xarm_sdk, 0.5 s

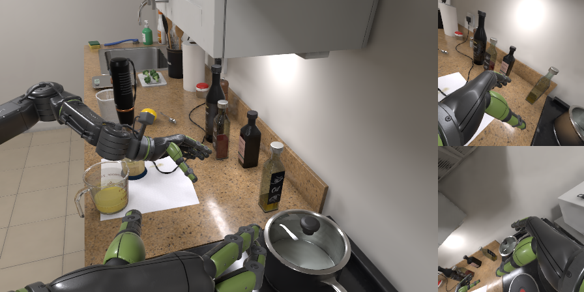R 491 -272 395, 48 81 -33, 86 -51 0, 96, tips 15 -12 123, 21 106 124, 4 106 125, -13 107 122, -28 104 102. L 633 167 150, 69 -44 -57, -57 -82 -5, 96, tips 15 10 124, 21 -103 125, 4 -103 126, -13 -104 122, -28 -102 103. Camera 436 -486 624, 30 80 -52, 94 -33 3
right.set_servo_cartesian([491.4, -271.6, 394.8, -179.8, -70.5, 59.3])
right.set_gripper_position(850)
right.move_thumb(15.0, -12.0, 123.1)
right.move_index(21.1, 105.6, 124.2)
right.move_middle(4.0, 106.3, 125.3)
right.move_ring(-12.5, 106.7, 121.6)
right.move_little(-28.1, 104.3, 102.2)
left.set_servo_cartesian([632.7, 167.2, 149.8, -174.7, -55.0, -39.0])
left.set_gripper_position(850)
left.move_thumb(15.0, 10.0, 123.7)
left.move_index(21.1, -103.4, 125.0)
left.move_middle(4.0, -103.4, 125.5)
left.move_ring(-12.5, -103.8, 121.6)
left.move_little(-28.1, -102.4, 103.2)

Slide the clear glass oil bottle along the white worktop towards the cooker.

right.set_servo_cartesian([491.7, -272.3, 394.7, -180.0, -70.5, 59.5])
left.set_servo_cartesian([710.2, 149.5, 81.9, -178.9, -48.6, -37.3])
left.move_thumb(15.1, 10.1, 123.9)
left.move_index(21.1, -103.1, 125.4)
left.move_middle(4.0, -103.2, 125.3)
